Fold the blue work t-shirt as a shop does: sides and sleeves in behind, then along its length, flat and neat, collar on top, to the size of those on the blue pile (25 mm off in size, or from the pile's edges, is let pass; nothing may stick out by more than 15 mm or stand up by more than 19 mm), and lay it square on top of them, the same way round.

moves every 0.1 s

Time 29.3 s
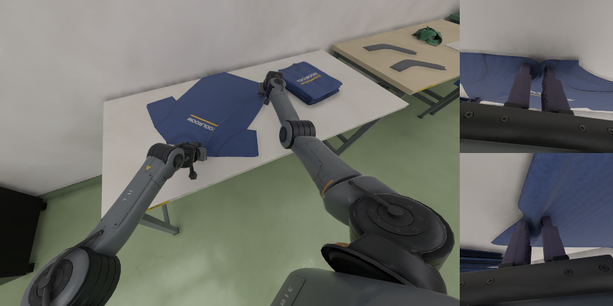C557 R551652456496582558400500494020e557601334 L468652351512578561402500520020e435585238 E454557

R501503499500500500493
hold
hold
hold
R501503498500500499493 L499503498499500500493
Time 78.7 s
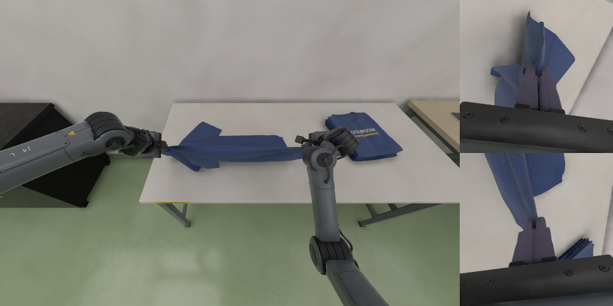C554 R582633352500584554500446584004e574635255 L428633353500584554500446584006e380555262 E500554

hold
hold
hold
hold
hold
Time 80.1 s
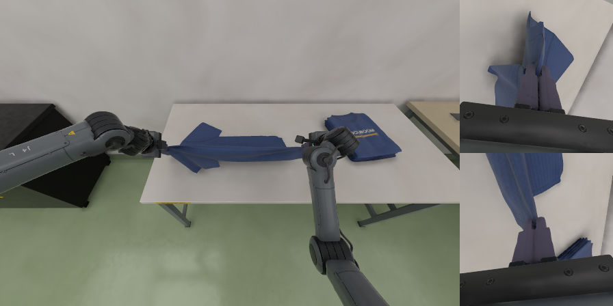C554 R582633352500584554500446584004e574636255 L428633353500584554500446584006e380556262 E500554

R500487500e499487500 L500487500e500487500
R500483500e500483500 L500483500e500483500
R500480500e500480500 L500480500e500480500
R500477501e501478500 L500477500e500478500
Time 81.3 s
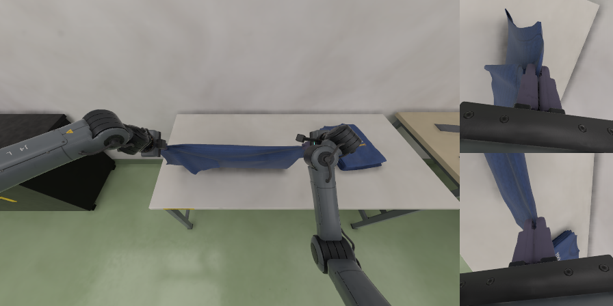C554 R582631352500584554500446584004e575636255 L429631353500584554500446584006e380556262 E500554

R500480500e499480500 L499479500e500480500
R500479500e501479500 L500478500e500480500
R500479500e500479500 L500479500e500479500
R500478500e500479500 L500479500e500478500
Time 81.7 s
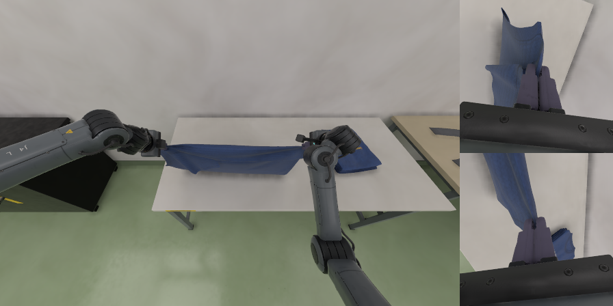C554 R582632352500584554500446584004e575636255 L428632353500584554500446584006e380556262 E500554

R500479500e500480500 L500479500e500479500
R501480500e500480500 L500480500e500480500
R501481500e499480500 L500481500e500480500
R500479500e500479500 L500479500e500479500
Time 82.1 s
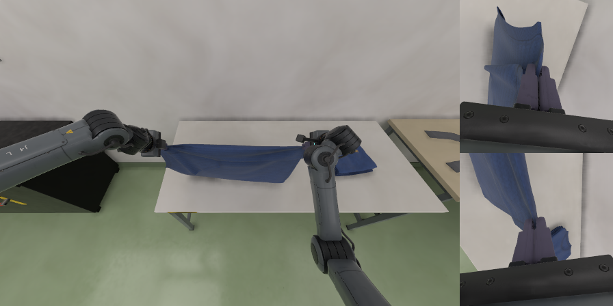C554 R582632352500584554500446584004e575636255 L428632353500584554500446584006e380556262 E500554

R499479500e499480500 L500479500e500480500
R500478500e500479500 L500478501e500479500
R500479500e499479500 L499479500e500479500
R500479501e499479500 L500479500e500479500
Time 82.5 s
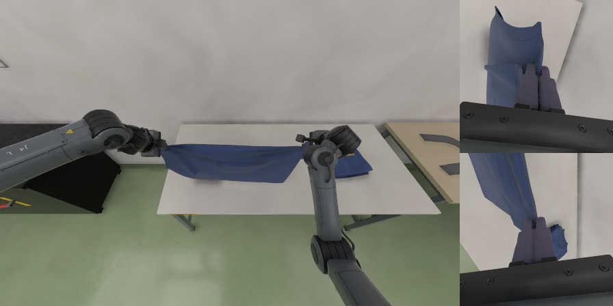C554 R582632352500584554500446584004e575636255 L428632353500584554500446584006e380556262 E500554

R500479500e500479500 L500479500e500479500
R501477500e501479500 L500478500e500478500
R501479500e500480500 L500479500e500479500
R500480500e499480500 L500480500e500480500
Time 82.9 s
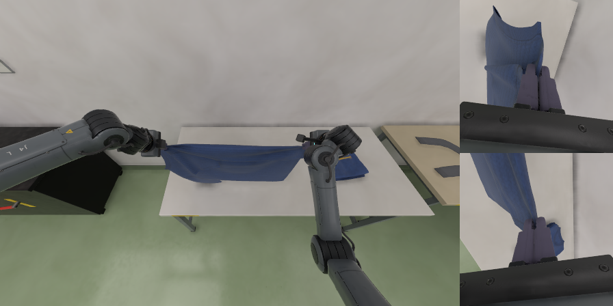C554 R582631352500584554500446584004e575636255 L429631353500584554500446584006e380556262 E500554

R500481500e499480500 L500480500e500480500
R500480500e499480500 L499480501e500480500
R500479500e500480500 L500480500e500480500
R500479500e500480500 L500479500e500480500
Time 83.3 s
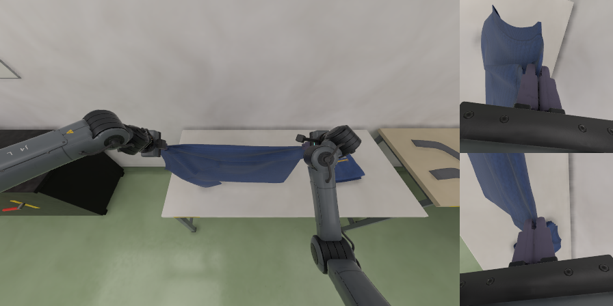C554 R582632352500584554500446584004e575636255 L429632353500584554500446584006e380556262 E500554

R500480500e500480500 L500479500e500480500
R500480500e500480500 L499480500e500480500
R500479500e500480500 L500480500e500479500
R500480500e499480500 L500480500e500480500
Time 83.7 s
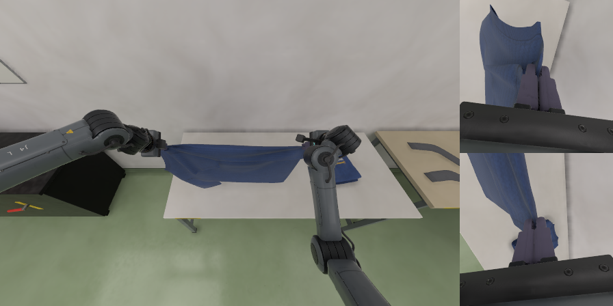C554 R582631352500584554500446584004e575636255 L429632353500584554500446584006e380556262 E500554

R500481501e498480500 L500481500e500480500
R500484500e497481499 L499483500e500481500
R500486500e497484498 L500486500e500484500
R500490500e498489499 L500490500e500489500
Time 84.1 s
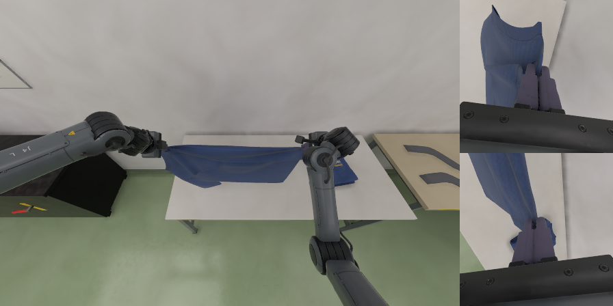C554 R582633352500584554500446584004e574636255 L428633353500584554500446584006e380556262 E500554

R500494500e500494500 L500494500e500494500
Le500497500
R501498500
hold
hold
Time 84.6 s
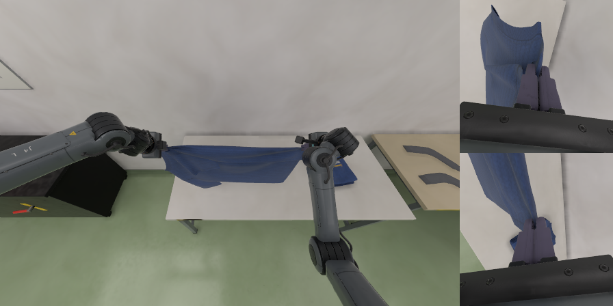C554 R582634352500584554500446584004e573635254 L428634353500584554500446584006e380556262 E500554

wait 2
R500499499 L500499499
R500500494 L500500494
R500502488499500500500 L500502488499500500500
R500504484498500500500 L500503483
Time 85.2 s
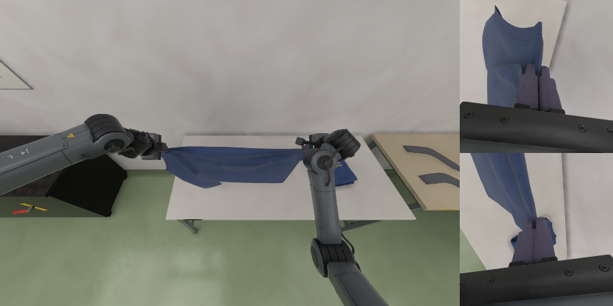C554 R582634350500584554500446584004e576636253 L428634350500584554500446584006e379556261 E500554

R500504482498500500500 L500503481498500500500
R500504479498500500500 L499505479497500500500
R500505477498500500500 L500505478
R501506476497500500500 L499506476498500500500
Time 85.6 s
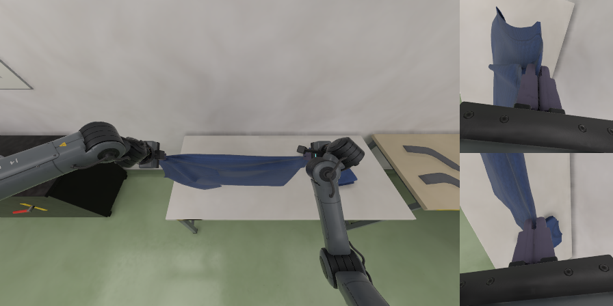C554 R582636341500586551500449586004e582639246 L428636341500586551500449586006e375557257 E500554

R500507475497500500500 L499507475497500500500
R500507474497500500500 L500507475497500500500e494499492
R500508473497500500500 L500508473497500500500
R501508474497500500500 L500508473497500500500
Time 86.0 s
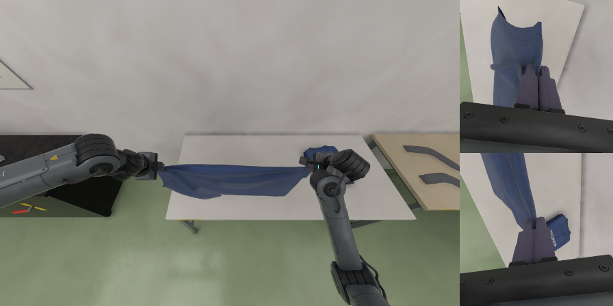C554 R582639329500588548500452588004e589642238 L428639329500588548500452588006e372557253 E500554

R500509473497500500500 L500509473497500500500
R500510473497500500500 L500509473497500501500
R500510473497500500500 L500510473496500501500
R501510474497500500500 L500510474496500500500
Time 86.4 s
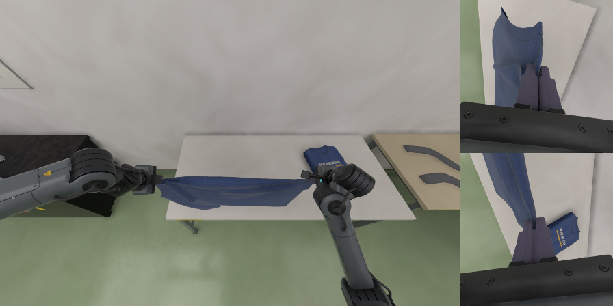C554 R582643317500590544500456590004e594644228 L428643317500590544500456590006e369559250 E500554

R500511474496500500500 L500511474497500500500e494502492
R500511475496500500500e503504477 L499512475497500500500e495502493
R501511476497500500500e500505477 L500511476497500500500e495503493
R500511478498500500500 L500511477497500500500
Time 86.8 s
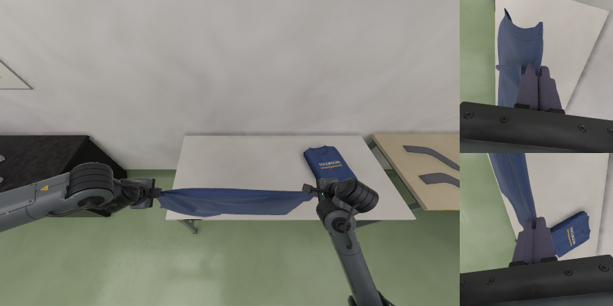C554 R582648306500592539500461592004e595646217 L428648306500592539501461592006e367560247 E500554

R500511479498500500500 L500511479497500500500
R500510481497500500500 L500510481498500500500
R500510483 L500509483498500500500
R501508485498500500500 L500508485498500500500
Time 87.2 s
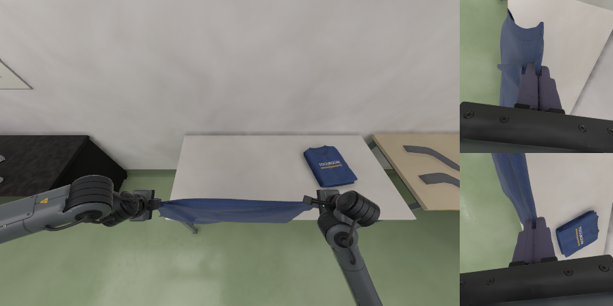C554 R582653297500593536500464593004e597647209 L428653298500593536500464593006e365563245 E500554

R500507487 L499507487
R500504493499500500500 L499504493499500500500
hold
hold
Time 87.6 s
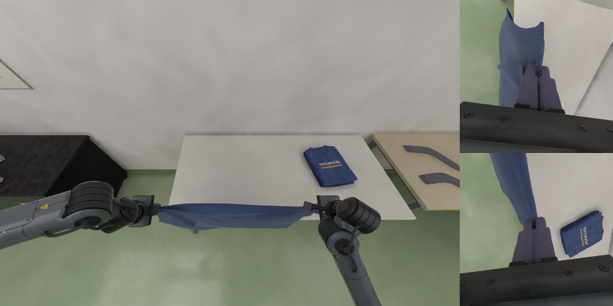C554 R582655294500594535500465594004e597647205 L428655294500594535500465594006e364564243 E500554

L500500500
hold
hold
hold
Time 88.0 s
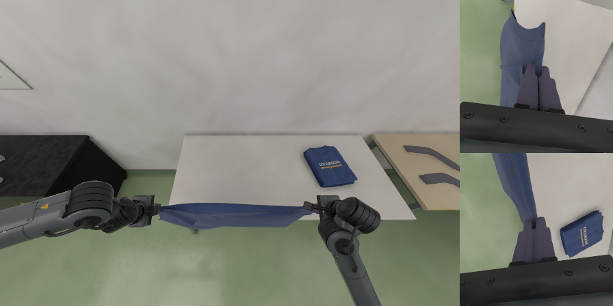C554 R582655294500594535500465594004e597647205 L428655294500594535501465594006e364564244 E500554

hold
hold
hold
hold
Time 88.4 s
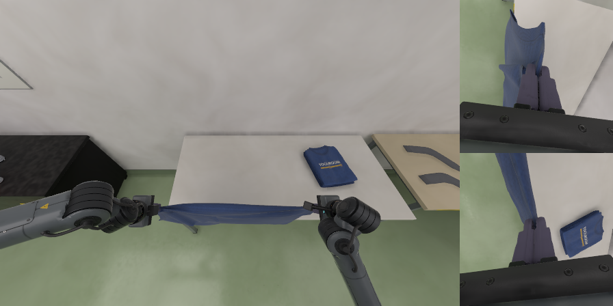C554 R582655294500594535500465594004e597647205 L428655294500594535501465594006e364564244 E500554

hold
hold
hold
hold
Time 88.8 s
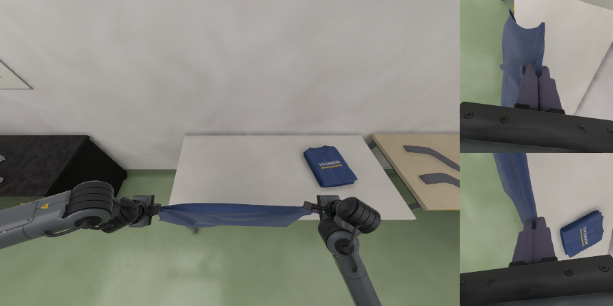C554 R582655294500594535500465594004e597647205 L428655294500594535501465594006e364564244 E500554

hold
hold
hold
hold
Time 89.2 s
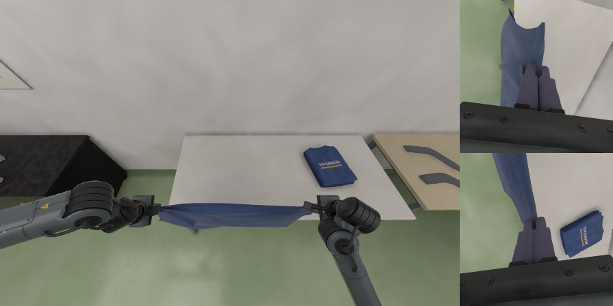C554 R582655294500594535500465594004e597647205 L428655294500594535501465594006e364564244 E500554

hold
hold
hold
hold
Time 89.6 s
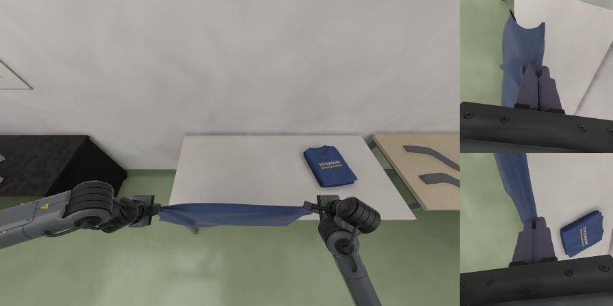C554 R582655294500594535500465594004e597647205 L428655294500594535501465594006e364564244 E500554

hold
hold
hold
R500501500 L500501500
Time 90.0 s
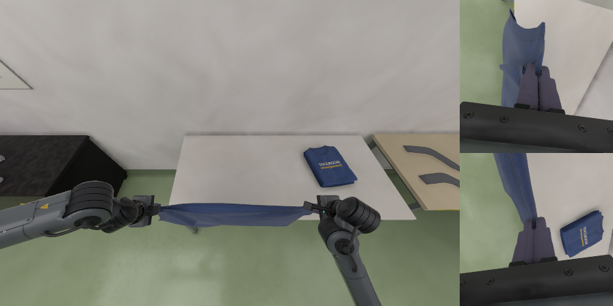C554 R582655294500594535500465594004e597647205 L428655294500594535501465594006e364564244 E500554

R500504500e502504500 L500504500e501502501
R500508500e502508501 L500508500e501507501
R501511500e502512501 L500511500e500512500
R501514500e501514500 L500514500e500515500
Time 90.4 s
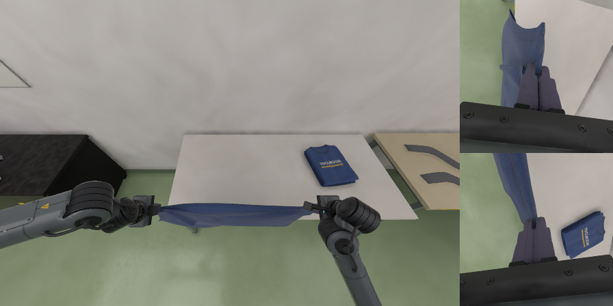C554 R582655294500594535500465594004e597646205 L428655294500594535501465594006e365562244 E500554

R500517500e501517500 L500517500e500517500
R500520500e500520500 L500520500e500520500
R500523500e499522499 L500523500e500522500
R500526500e497522497 L500526500e500523501
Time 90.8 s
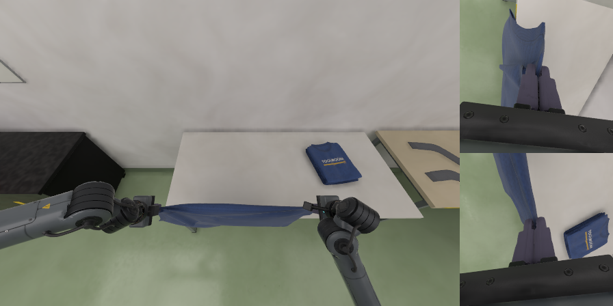C554 R582656294500594535500465594004e597646205 L428656294500594535501465594006e365562244 E500554

R500523500e498521498 L500523500e500521501
R500521499e500520499 L499520500e500520500
R500519500e501520500 L499519500e500520499
R500519500e501520501 L500519500e500520500
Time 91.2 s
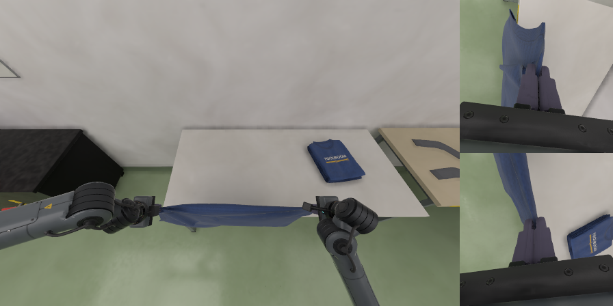C554 R582656294500594535500465594004e596646205 L428656294500594535501465594006e365563244 E500554

R500520500e501520501 L500520500e500521500
R501521500e500520500 L500521500e500521500
R500519500e500520500 L500519500e500520500
R500519500e500520500 L500519500e500520500
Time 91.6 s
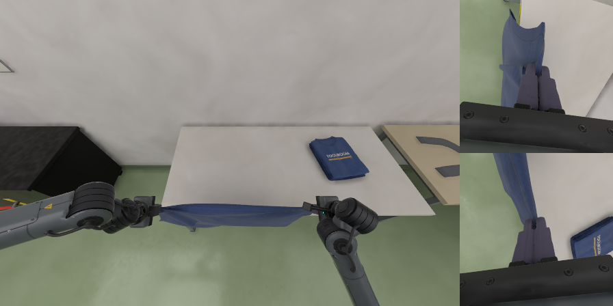C554 R582656294500594535500465594004e596647205 L428656294500594535501465594006e365564244 E500554

R500519500e501520500 L500519500e500520500
R500521500e500520500 L500521500e500520500
R500521500e500520500 L499520500e500520500
R500520500e501520500 L499520500e500520500
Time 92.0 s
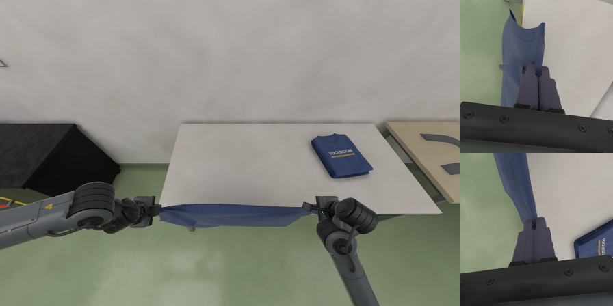C554 R582657294500594535500465594004e596647204 L428657294500594535501465594006e365564244 E500554

R500519500e501520501 L500519500e500520500
R501520500e500520500 L500520500e500521500
R501520500e500520500 L500520500e500520500
R500520500e501520500 L500520500e500520500
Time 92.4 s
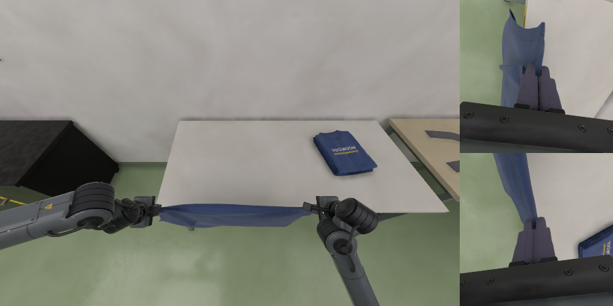C554 R582656294500594535500465594004e596646205 L428656294500594535501465594006e365563244 E500554

R500519500e501520501 L500519501e500520500
R500520500e500520500 L500521500e500521500
R500520500e500520500 L500520500e500520500
R500520500e501520500 L500519500e500519500
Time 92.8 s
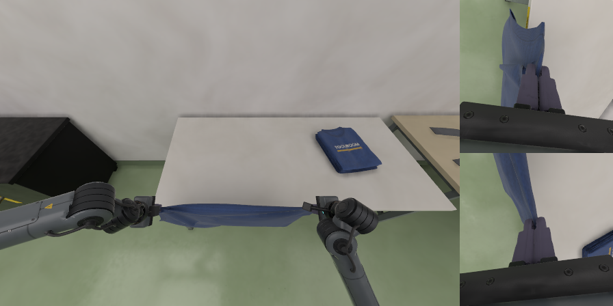C554 R582656294500594535500465594004e596646205 L428656294500594535501465594006e365563244 E500554

R500520500e500520500 L500520500e500520500
R500520500e500520500 L500520500e500520500
R500520500e500520500 L499520500e500520500
R500519500e501519501 L499519500e500520499
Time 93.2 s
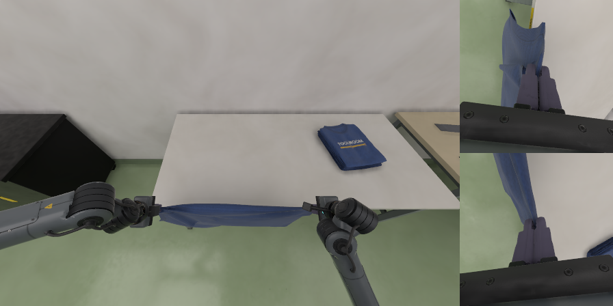C554 R582656294500594535500465594004e596646205 L428657294500594535501465594006e365563244 E500554

R501519500e501519501 L500519500e500520500
R501519500e501520500 L500519500e500520500
R500521500e500521500 L500521500e500520500
R500521500e500521500 L500521500e500521500
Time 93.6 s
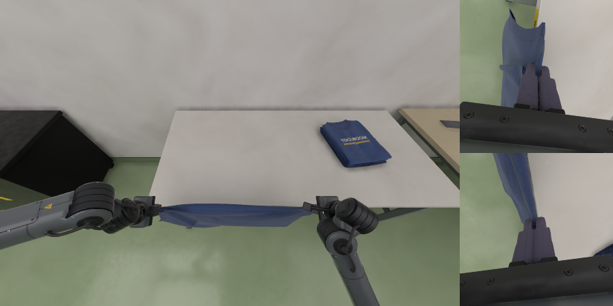C554 R582656294500594535500465594004e596646205 L428656294500594535501465594006e365563244 E500554

R500521500e500520500 L500520500e500521500
R500520500e501519500 L500519500e500520500
R500520500e500520500 L500520500e500520500
R500520500e500520500 L500520500e500520500
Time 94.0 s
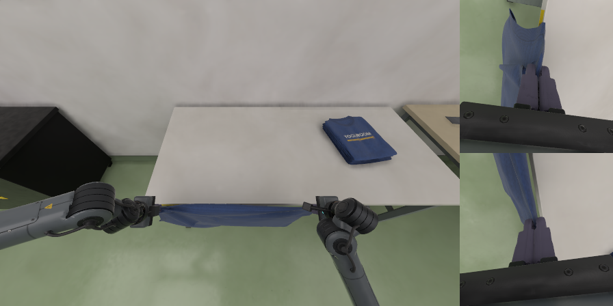C554 R582657294500594535500465594004e596646205 L428656294500594535501465594006e365563244 E500554

R500519500e501520501 L499519500e500519500
R500517500e502520502 L499518500e500519499
R500515500e504519503 L500516500e500519499
R501513500e504516503 L500513500e500516499
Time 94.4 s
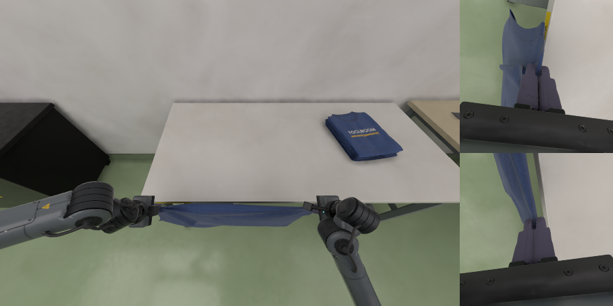C554 R582655294500594535500465594004e597646205 L428655294500594535501465594006e365562244 E500554

R501510500e502511501 L500509501e500511500
R500506500e500506500 L500506500e500507500
Re499502500 L500503500
hold
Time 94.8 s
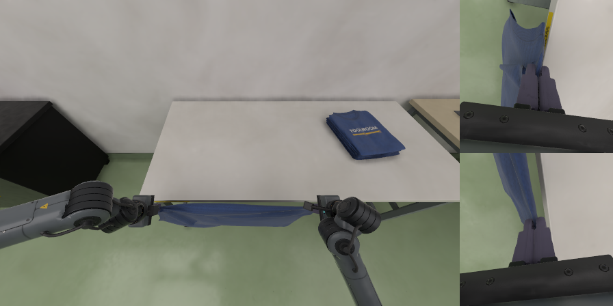C554 R582654294500594535500465594004e597647205 L428655294500594535501465594006e365563244 E500554

hold
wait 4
R501501501 L500500501
R501501505 L500501506
R500501509 L500502511
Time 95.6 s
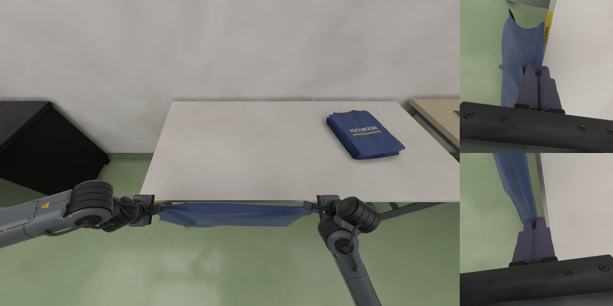C554 R582655295500594535500465594004e597647206 L428655295500594535501465594006e365563244 E500554

R500501513 L500502516
R500502514500501500500 L500502517501500500500
R500502515 L499502518
R500502516 L499502520
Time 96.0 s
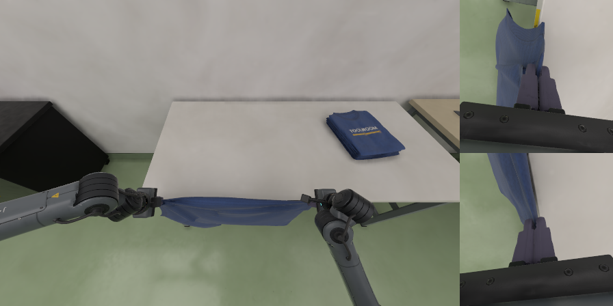C554 R582656301500594535501465594004e595648211 L428656302500594535501465594006e367564247 E500554

R500502518501500500500 L500502522
R500502519 L500502523501500500500
R500502519 L500503524
R500502520501501500500 L500503525e509498512
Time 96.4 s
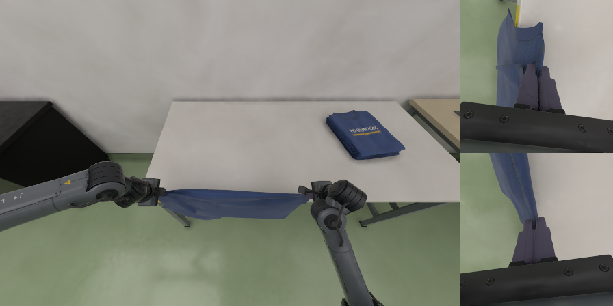C554 R582657309500594535501465594004e590648218 L428657312500593536501464593006e370564252 E500554

R501503521 L500502526501501500500e509496511
R501503521 L500502527
R500503522501500499500 L500503527
R501502523 L500502528501500500500
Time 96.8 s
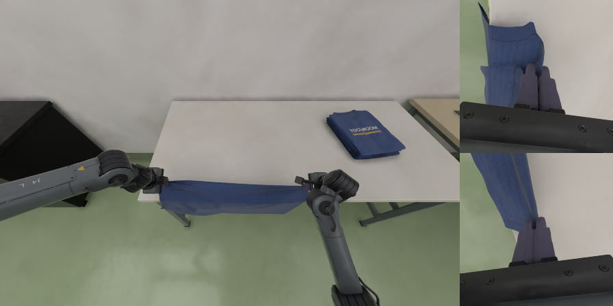C554 R582657317500593536502464593004e586648225 L428658323500593536502464593006e375563258 E500554

R500502522 L500502529502501500500
R500502522501501500500 L500502529502501500500
R500503523502501500500 L500503528502501500500
R501503523502502500500 L500503528502501500500
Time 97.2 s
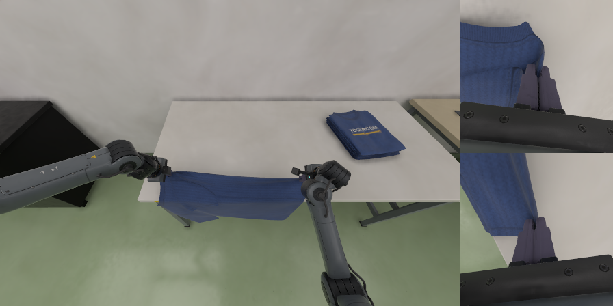C554 R582659328501593537502463593004e580647233 L428659337501592538503462592006e379565263 E500554

R500503523502502500500 L500502529503501500500e512500511
R500502523503502500500 L500502529503502500500
R500502522 L500501528
R500503521502502499500 L500502526502501500500
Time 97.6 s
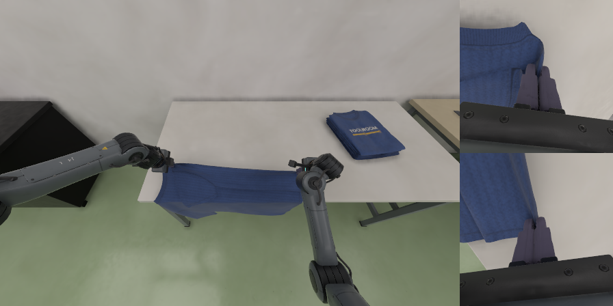C554 R582661338502592540505460592004e572645240 L429661349502591541505459591006e385566268 E500554

R501502521503502499500 L501502527502502500500
R501501521503502500500 L501502526502502500500
R500502520502502500500 L500501525502501500500
R500502519502502499500 L500501523502501500500
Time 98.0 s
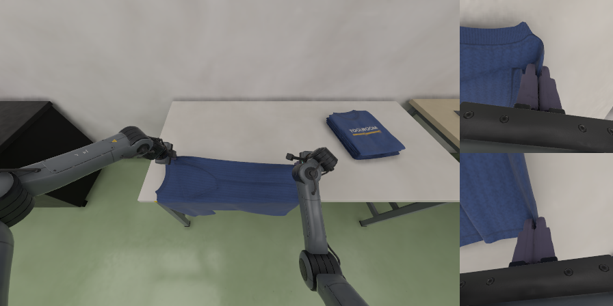C554 R582661346503590543507457590004e566642246 L429662359503590543507457590006e391568273 E500554

R501502518 L501501522502501500500
R501501516502501500500 L501501521502501500500
R501500515502502500500 L500501520502501500500
R500501514502502500500 L499501518502501500500e513501506
